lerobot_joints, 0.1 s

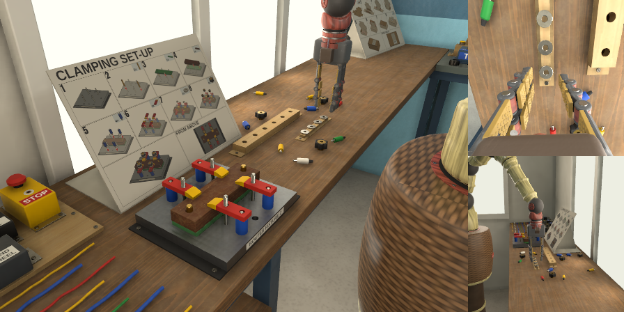R joints 34 19 36 88 0 36 -131, 501 -322 64, 1 -1 -100, 99 12 0, 38. Torso joints 263. Base. Camera 7 630 460, 59 -65 -49, -75 -67 -1
{"j1.pos": 34.4, "j2.pos": 19.2, "j3.pos": 35.9, "j4.pos": 87.9, "j5.pos": -0.3, "j6.pos": 36.2, "j7.pos": -131.0, "grip.pos": 29, "t1.pos": 262.9, "forward.pos": 0.0, "left.pos": 0.0, "turn_left.pos": 0.0}

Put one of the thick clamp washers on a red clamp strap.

{"j1.pos": 34.4, "j2.pos": 19.5, "j3.pos": 35.9, "j4.pos": 87.7, "j5.pos": -0.3, "j6.pos": 36.1, "j7.pos": -131.0, "grip.pos": 29, "t1.pos": 262.9, "forward.pos": 0.1, "left.pos": 0.0, "turn_left.pos": 0.0}
